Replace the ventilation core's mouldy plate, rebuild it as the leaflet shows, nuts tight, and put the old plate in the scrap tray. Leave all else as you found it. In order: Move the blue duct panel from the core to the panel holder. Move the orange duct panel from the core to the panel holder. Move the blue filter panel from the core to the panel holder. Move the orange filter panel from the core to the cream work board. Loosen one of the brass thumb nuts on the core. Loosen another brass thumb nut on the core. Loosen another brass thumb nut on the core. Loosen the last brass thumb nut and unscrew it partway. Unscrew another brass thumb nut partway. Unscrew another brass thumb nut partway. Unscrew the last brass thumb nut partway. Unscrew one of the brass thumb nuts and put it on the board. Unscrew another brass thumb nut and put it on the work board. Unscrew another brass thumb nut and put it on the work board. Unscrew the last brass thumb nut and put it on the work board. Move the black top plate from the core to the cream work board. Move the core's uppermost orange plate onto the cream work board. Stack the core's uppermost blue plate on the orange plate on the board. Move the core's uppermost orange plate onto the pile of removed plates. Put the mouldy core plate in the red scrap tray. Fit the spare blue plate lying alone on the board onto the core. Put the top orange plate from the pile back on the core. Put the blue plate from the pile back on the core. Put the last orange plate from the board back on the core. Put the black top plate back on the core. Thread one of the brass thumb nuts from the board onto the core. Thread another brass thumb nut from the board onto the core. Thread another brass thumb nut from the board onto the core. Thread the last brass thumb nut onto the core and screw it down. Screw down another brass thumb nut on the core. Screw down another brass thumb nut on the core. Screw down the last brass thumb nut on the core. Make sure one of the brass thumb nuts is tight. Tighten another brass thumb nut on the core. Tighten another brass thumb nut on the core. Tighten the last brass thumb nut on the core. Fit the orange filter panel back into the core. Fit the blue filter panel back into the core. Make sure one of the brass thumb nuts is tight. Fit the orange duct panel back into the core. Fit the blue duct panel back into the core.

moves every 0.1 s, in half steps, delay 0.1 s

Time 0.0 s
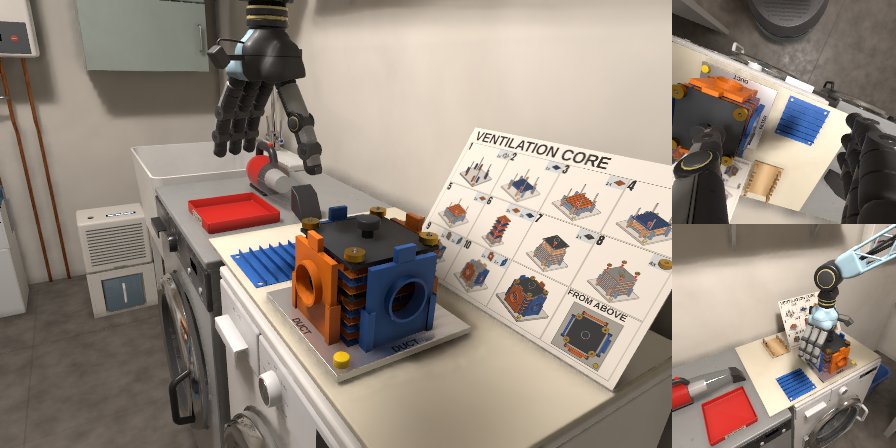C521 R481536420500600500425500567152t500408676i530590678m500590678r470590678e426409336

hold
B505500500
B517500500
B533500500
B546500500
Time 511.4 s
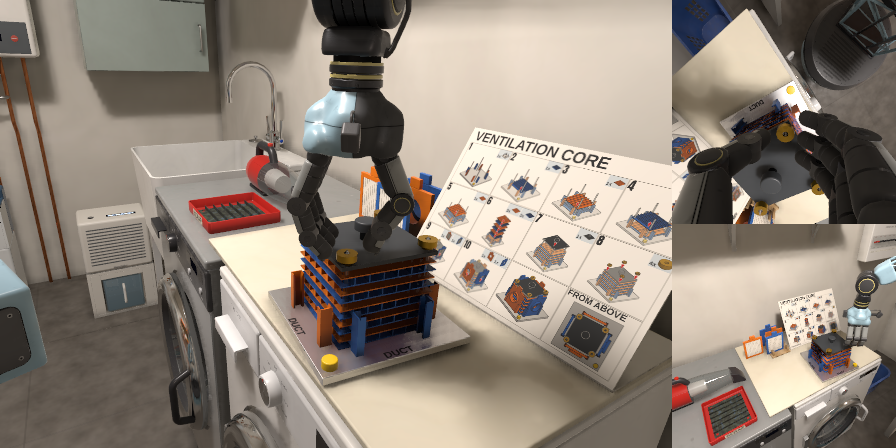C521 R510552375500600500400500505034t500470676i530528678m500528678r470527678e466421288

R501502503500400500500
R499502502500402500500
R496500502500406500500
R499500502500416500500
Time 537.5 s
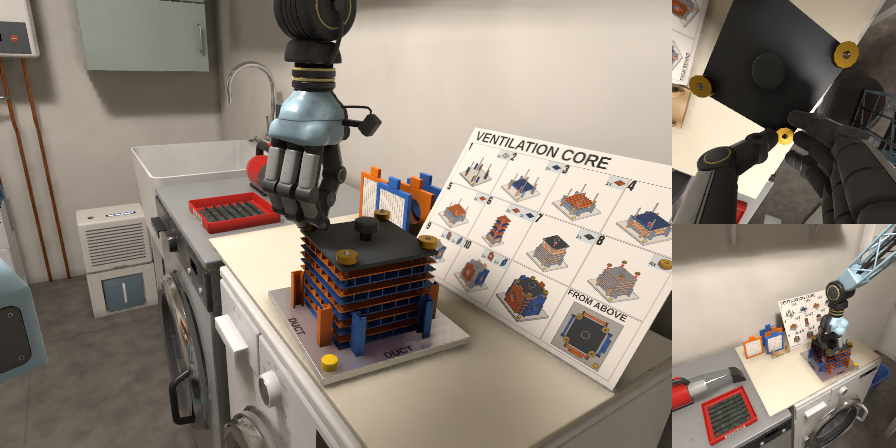C521 R498554404500600500442500419019t500481675i530513676m500523679r470513676e433402356

R502460501500482500500t500495501i500508501m500504500r500508501
R503470499500460500500t500491501i500512502m500507500r500512502
R509482496500438500500i500511502m500505500r500512502
R515488495500424500500t500494500i500508501
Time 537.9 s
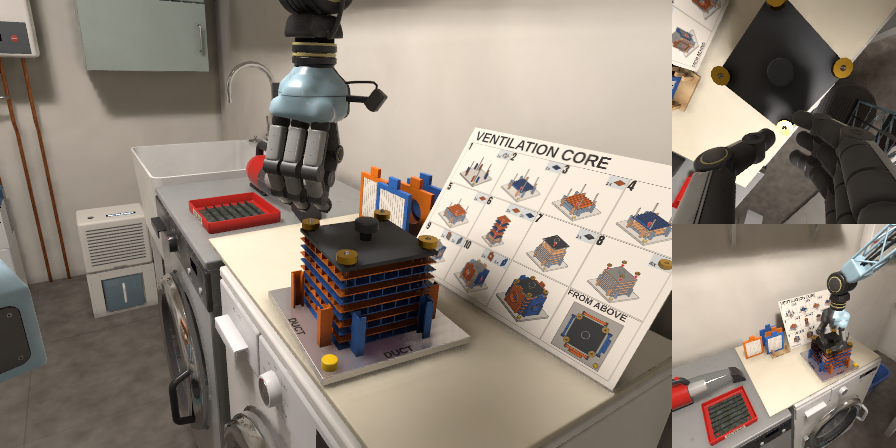C521 R498547404500600500459500409030t500475676i530522677m500528679r470522677e430401352

R517490491498418499500m500499500
R517492494498418499500m500498499
R517492494500420500500r500501500
R518492492500420500500
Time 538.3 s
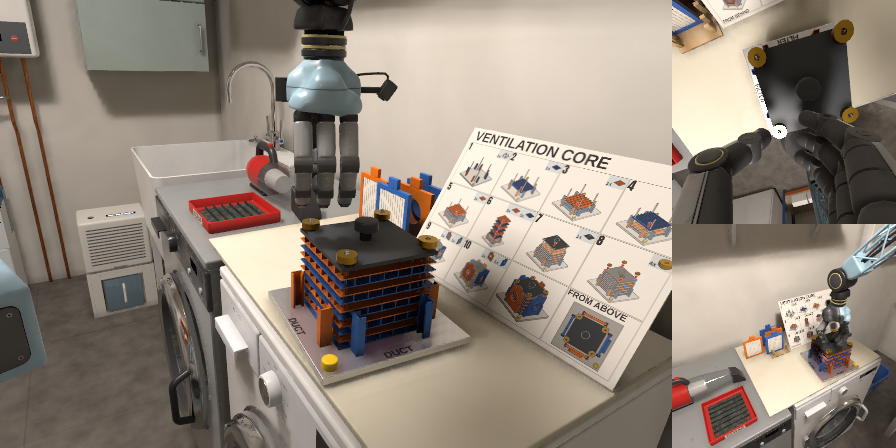C521 R502545403500600500518500402034t500471676i530527678m500528678r470527678e431401350

R519492490500420500500
R518494492500418500500e518504485
R518496492500418500500
R521498491500420500500
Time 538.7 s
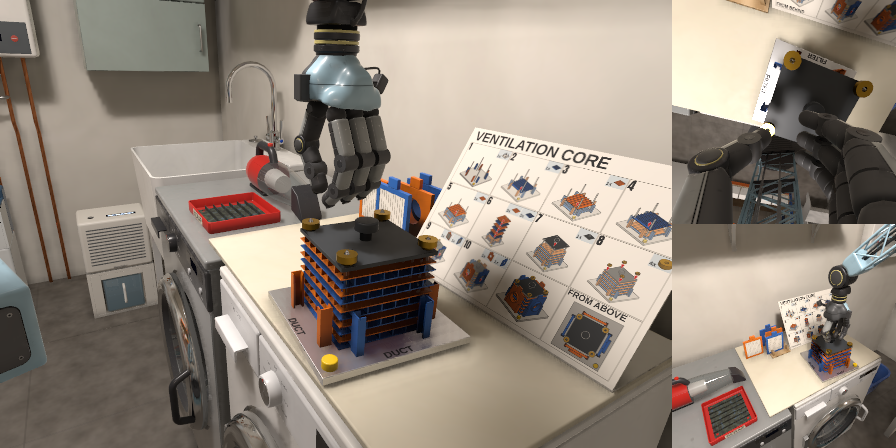C521 R506544401500600500571500430033t500470676i530527678m500527678r470527678e434401348

R518498492500420500500
R518498492500420500500
R519498490500418500500
R521498491500418500500
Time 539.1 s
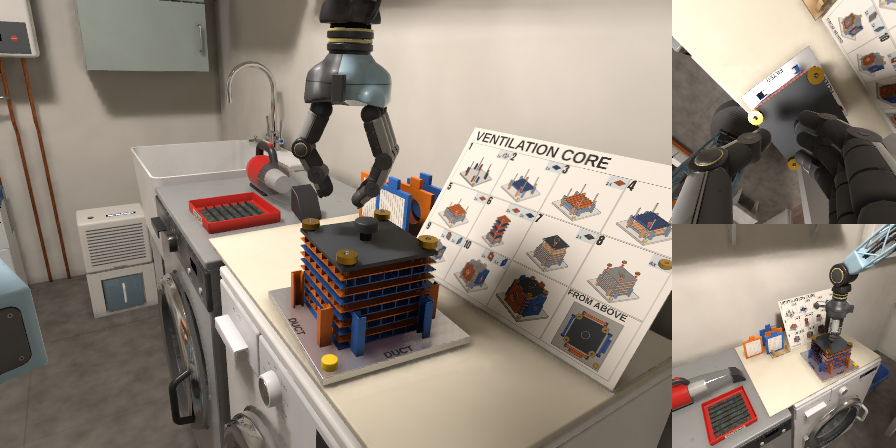C521 R510543399500600500598500482033t500470676i530528678m500527678r470527678e437402345

R520498493500416500500
R521498491500416500500
R519500490500416500500
R521500491500416500500
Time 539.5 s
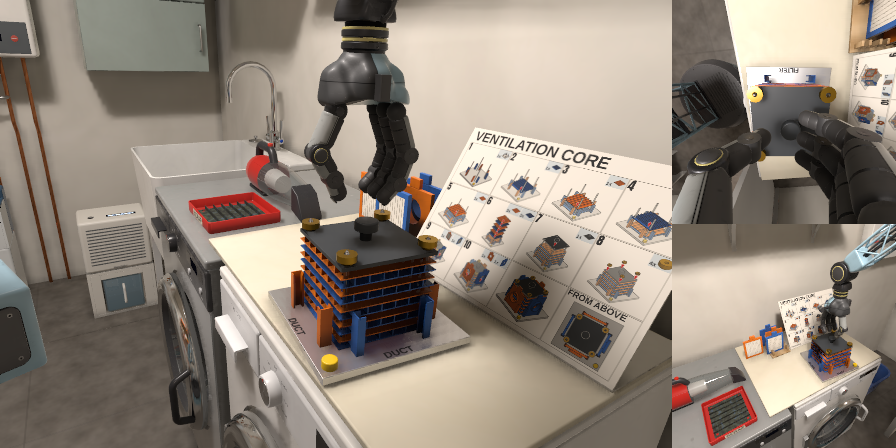C521 R515543398500600500590500543033t500470676i530528678m500527678r470527678e441402343

R521498491500416500500e523506481
R521498491500416500500e524506479
R521500491500416500500e523506481
R520502493500416500500e522506483
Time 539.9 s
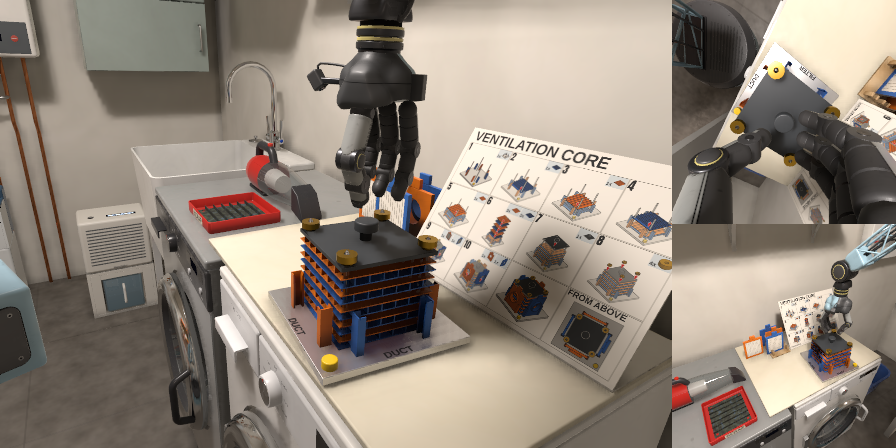C521 R519543396500600500547500588033t500470676i530528678m500527678r470527678e445404340

R521500491500414500500e521508480
R520500489500414500500e522508478
R520500489500414500500e523508476
R521502491501412498500e526510476
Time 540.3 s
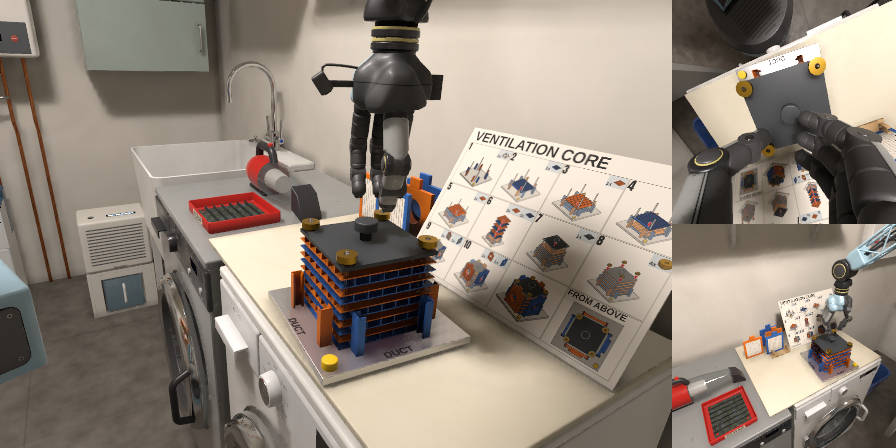C521 R523543394499600500485500599033t500470676i530528678m500527678r470527678e450405335

R523500492501412498500
R521500491500412500500
R521502491500412500500
R521502491500412500500
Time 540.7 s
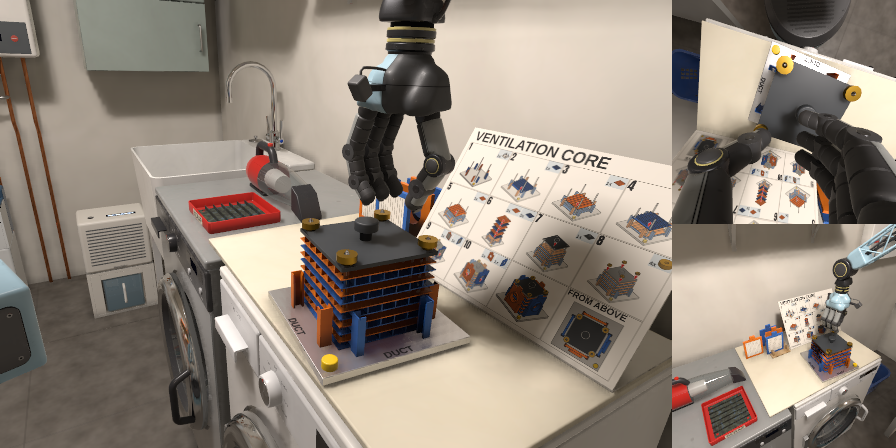C521 R528543392500600500427500569034t500470676i530528678m500527678r470527678e456408330

R521502491500410500500
R521504491500408500500
R522506490500408500500e537524459
R524508491501408498500e538526455
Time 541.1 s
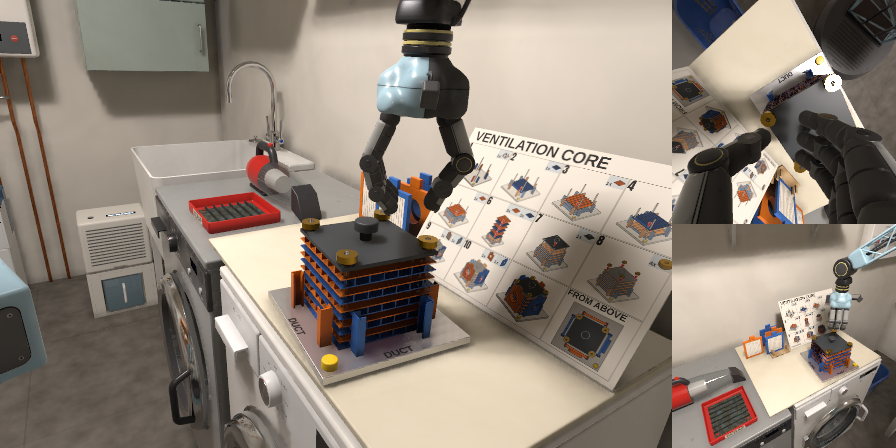C521 R533544390499600500400499508034t500470676i530528678m500527678r470527678e462411323

R522508490501406498500
R518508492500414500500
R512508495500440500500
R508506498500462500500
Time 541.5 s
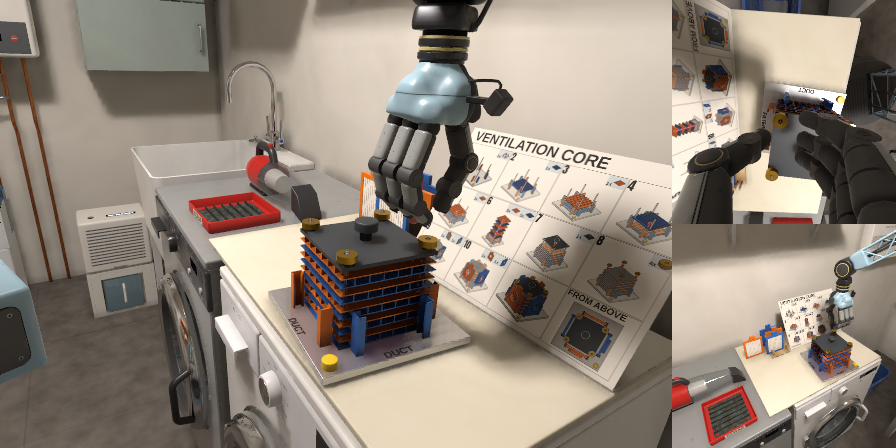C521 R537545389500600500416500446034t500470676i530528678m500527678r470527678e471417314

R505504499500470500500
R505504499500470500500e516516480
R505506496500470500500e531532458
R505504496500470500500e549554431
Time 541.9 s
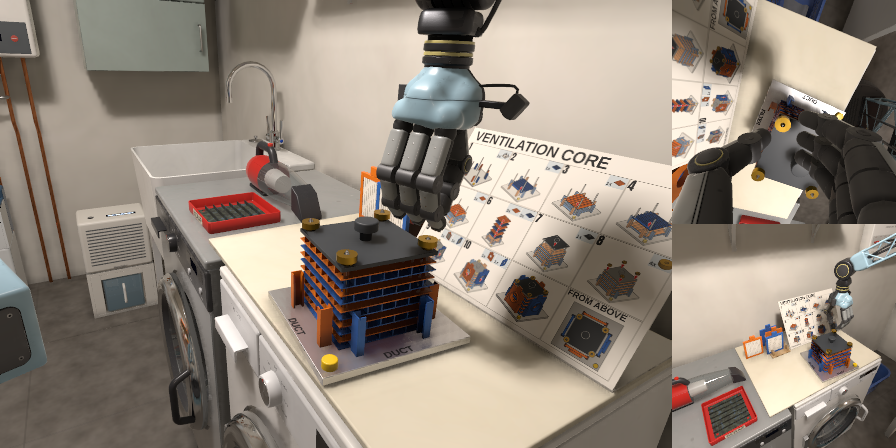C521 R539546388500600500431500427034t500470676i530528678m500527678r470527678e474420310

R505508496500474500500e556568424
R504512498500478500500e556574431
R499516502500478500500e556580435
R500518500500482500500e549576447
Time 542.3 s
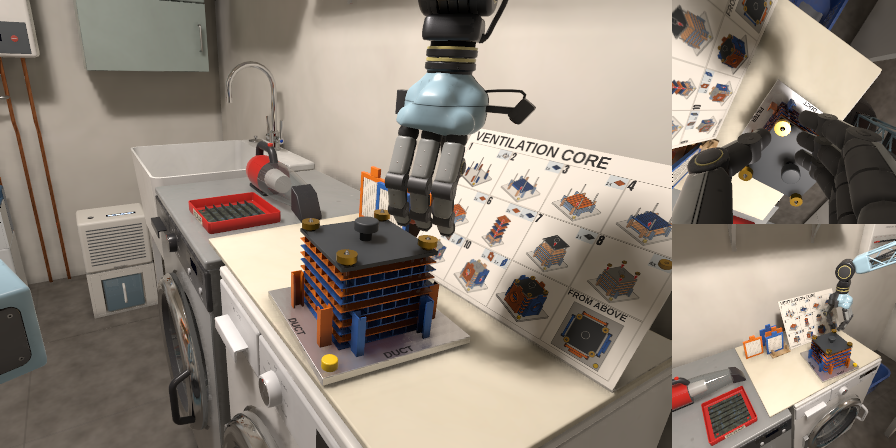C521 R539548388500600500447500415034t500470676i530528678m500527678r470527678e485434296

R503524499500490500500e532550472
R501524503e517524491
R498514503
hold
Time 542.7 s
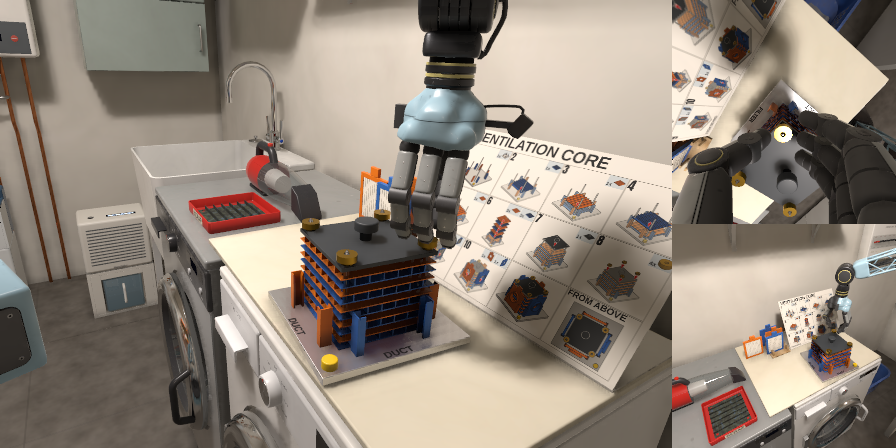C521 R539553388500600500453500412034t500470676i530528678m500527678r470527678e493445289

hold
R498500499
hold
Rt500501500i500499500r500499500
R498504503t500505500i500496500m500496500r500496500
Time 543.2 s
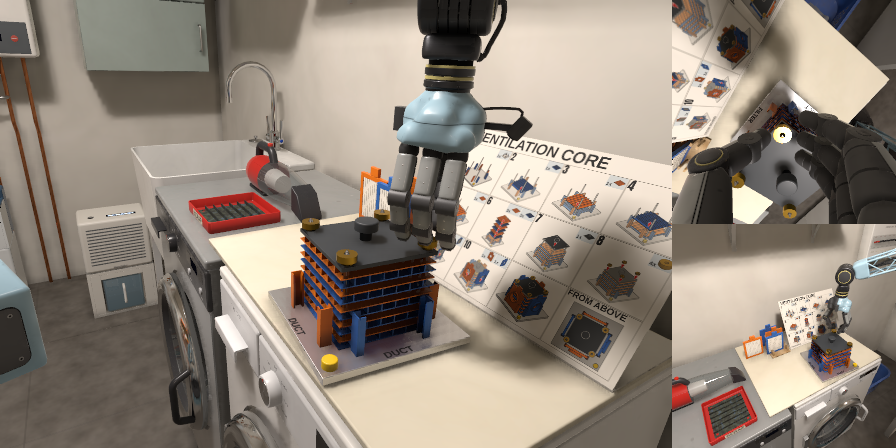C521 R539553388500600500452500412033t500470676i530528678m500527678r470527678e493445289

R498512508i500492500m500493500r500495500
R499516506t500505500i500495500m500495500r500495500
R501514503t500505500i500495500m500496500r500495500
R500508500t500505500i500496500m500501500r500495500
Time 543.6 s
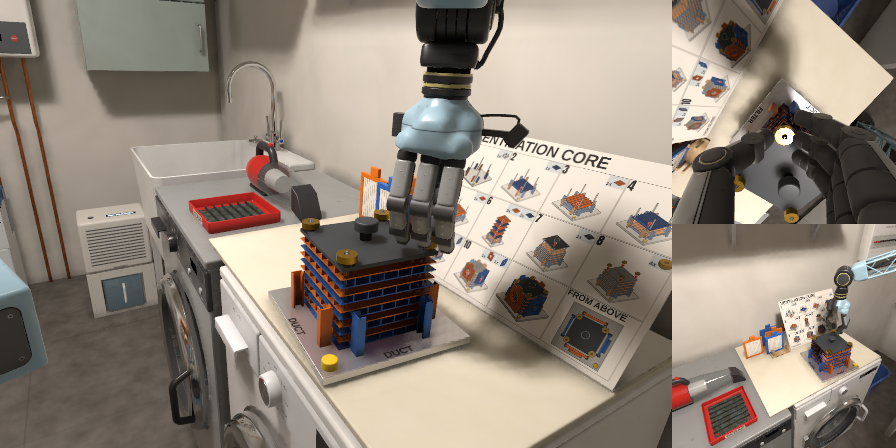C521 R539555389500600500452499412024t500475676i530521678m500522678r470522678e494446290

R499504502501502498500t500501500i500499500m500499500r500501500
R499504502501518498500t500504498i500499499m500497499r500499499
R500502500500538500500t500508496i500497498m500493498r500498498
R501500498500562500500t500511495i500496498m500492497r500495498
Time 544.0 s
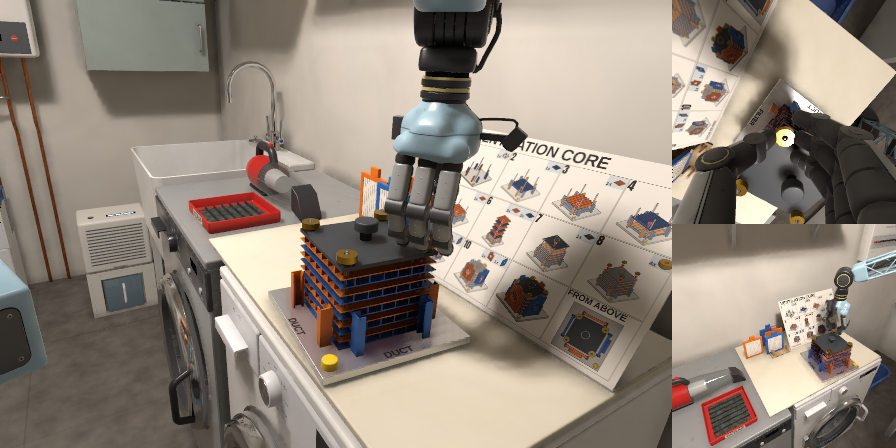C521 R539556389500600500444500417022t500478676i530519677m500523678r470520677e494445291

R501500498500580500500t500510496m500492498e481464526
R499500497500590500500t500509497i500497500m500491498
R499500497500594500500
R499500497500596500500m500490497r500499500
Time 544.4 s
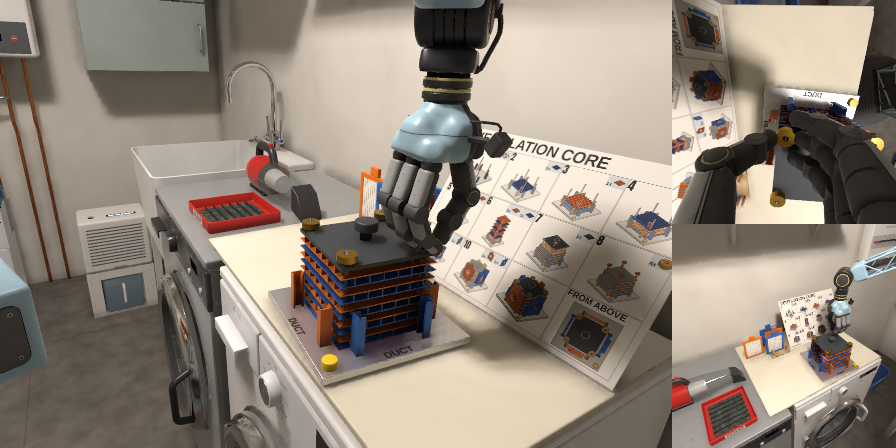C521 R539556389500600500407500463021t500480675i530515676m500524678r470516676e490438296

R499500497500596500500e473464535
R499500497500594500500r500499500
R499500497500594500500
R498500499500594500500m500489497
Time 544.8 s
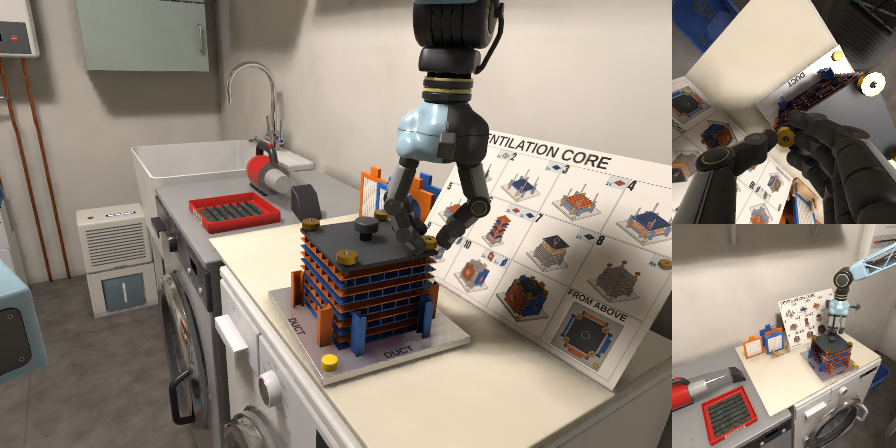C521 R539556388500600500405500532020t500480675i530514676m500524678r470515676e484430305

R499500497500596500500
R498500499500598500500e475472539
R498500499500600500500r500499500
R498500499500600500500i500499500m500488497
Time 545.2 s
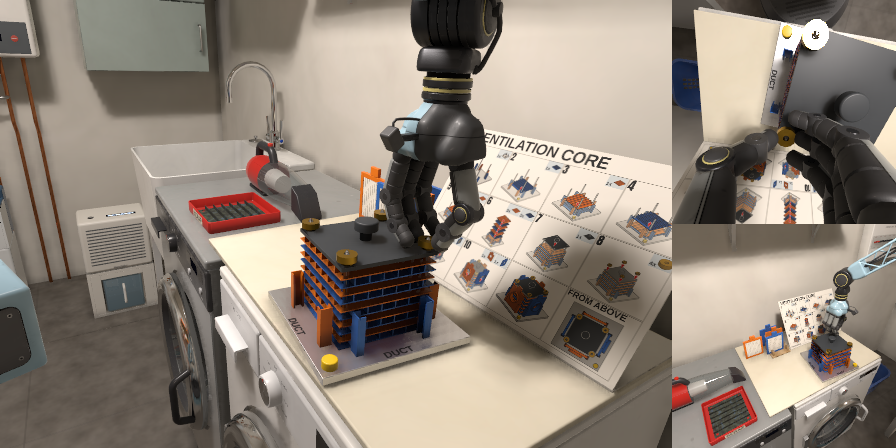C521 R539556388500600500451500587020t500480675i530514676m500524678r470515676e478423314

R498500499500598500500
R498500499500596500500e477480535
R498500499500594500500
R498500499500594500500t500508498m500487496
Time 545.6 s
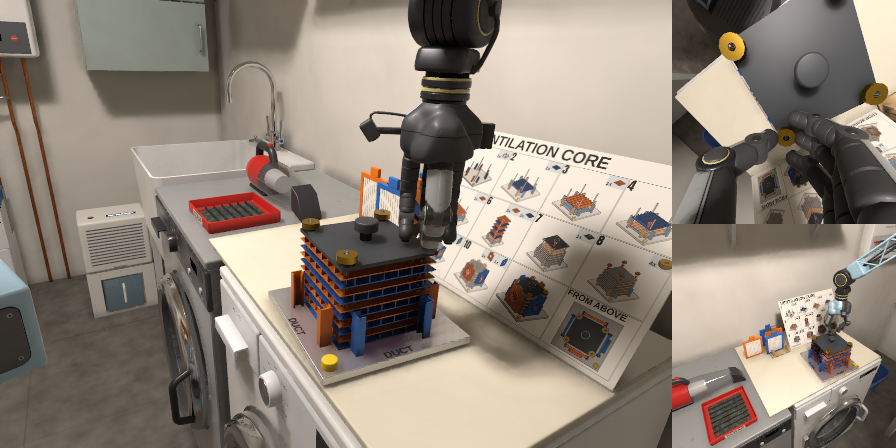C521 R539556388500600500521500598020t500481674i530513676m500524679r470514676e473418323

R499500502500596500500
R500500500500596500500e483488534
R500500500500594500500i500499500r500499500
R500500500500594500500t500509497m500486496
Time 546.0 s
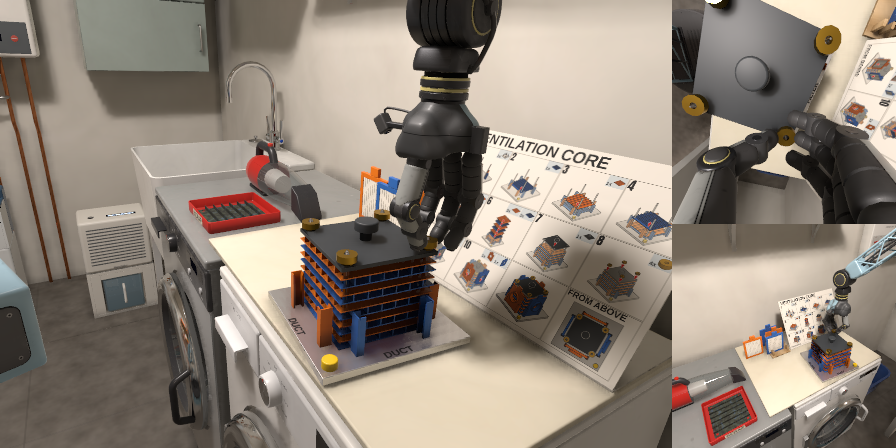C521 R538556388500600500580500560020t500480675i530513676m500524679r470514676e468415331

R500500500500594500500
R500500500500594500500e486494529
R500500500500596500500
R500500500500596500500
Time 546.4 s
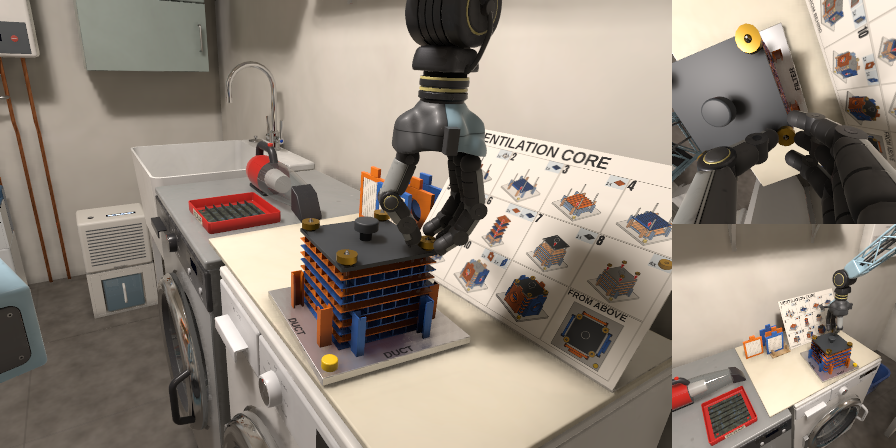C521 R538556388500600501600500494020t500481675i530512676m500524679r470513676e465413337

R500500500500594500500
R501502498499594502500
R501500498499594502500e491498527
R501500498498594499500
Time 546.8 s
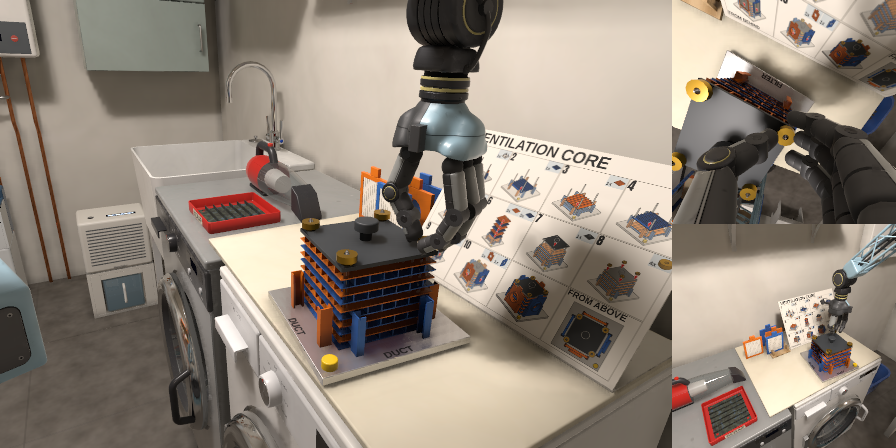C521 R538556389500600501571501430020t500480675i530512676m500523679r470513676e462412344

R501502498498596499500
R501502498500596500500
R501502498500594500500e490502525
R501502498499594502500t500509497m500488496
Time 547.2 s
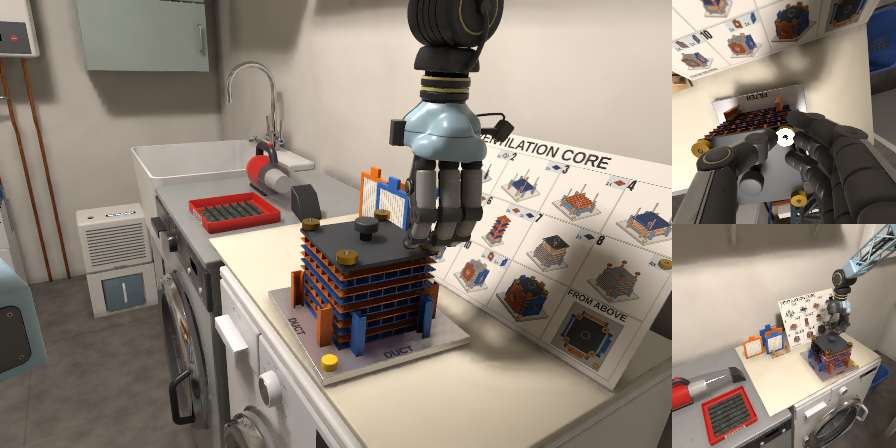C521 R539556389500600501508501400020t500480675i530512676m500523679r470513676e459411351

R501502498499594502500
R501502498499594502500
R500502496498596499500t500508497
R500502496498596499500e489502526
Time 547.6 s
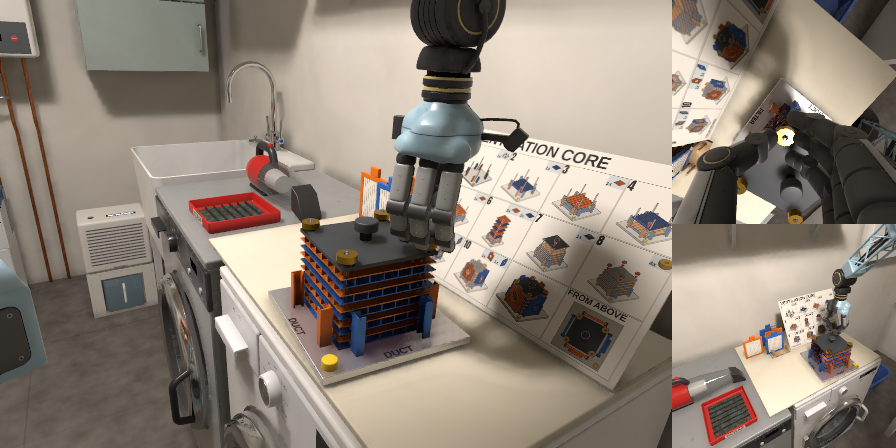C521 R539556388500600501442501419020t500480675i530512676m500523679r470513676e457412356

R499502497499574502500
R500502496499536502500
hold
hold
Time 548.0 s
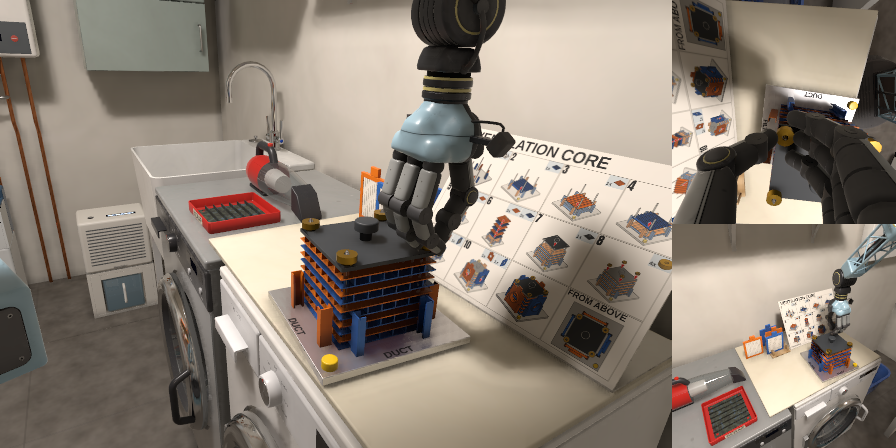C521 R539556388500600500413500451020t500480675i530512676m500523679r470513676e455412360

R499500497t500507498m500490497
R499498497t500502499m500497499e495500509
R499492497t500499500m500501500e491498511
R500486500500494500500i500501500r500501500e489496507
